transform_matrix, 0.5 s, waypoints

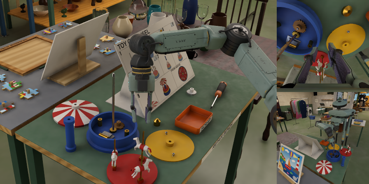R 647 232 97, -23 21 -95, -70 -71 1, 31. Base. Camera -20 1034 835, 55 -65 -52, -74 -67 4
matrix: 0.677 -0.699 -0.228 0.647 -0.665 -0.715 0.215 0.232 -0.313 0.006 -0.950 0.097; gripper: 0.031
base: 0.000 0.000 0.000

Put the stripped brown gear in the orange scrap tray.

matrix: 0.173 -0.984 -0.051 0.727 -0.946 -0.180 0.271 0.248 -0.276 0.002 -0.961 0.094
